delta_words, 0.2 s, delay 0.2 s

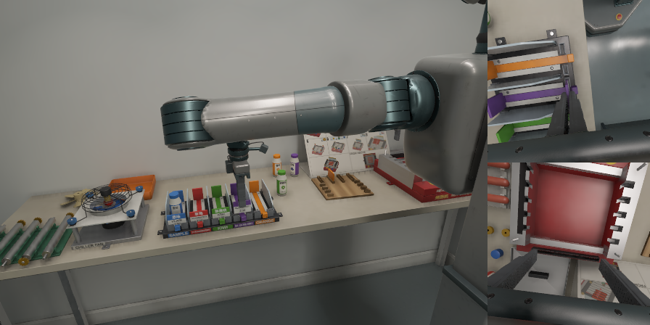R 738 432 1274, 0 100 0, -98 0 -18, 128. L -35 512 887, 0 100 0, 18 0 -98, 4. Base. Camera 601, -2 38 93, 100 6 0

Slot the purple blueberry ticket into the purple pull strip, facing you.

R right 0 tipaway 0 L right 1 down 13 tipaway 0 close 4 B500500500
